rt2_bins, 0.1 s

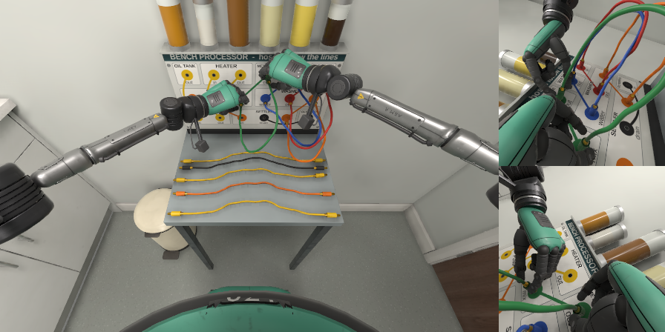R 644 -53 249, 70 28 -66, 22 80 56, 10, tips 15 29 124, 15 65 125, 6 43 71, -10 41 65, -21 39 58. L 643 29 168, 68 -36 -64, -11 82 -57, 10, tips 14 -29 125, 16 -65 126, 7 -43 71, -10 -41 65, -22 -39 58. Base. Head 0 50. Camera 103 0 578, 59 0 -80, 0 -100 0

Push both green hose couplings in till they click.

0 128 128 128 128 128 128 227 128 128 128 128 128 128 128 128 128 128 128 128 128 128 128 127 128 128 128 128 128 228 128 128 128 128 128 128 128 128 128 128 128 128 128 128 128 128 128 128 128 128
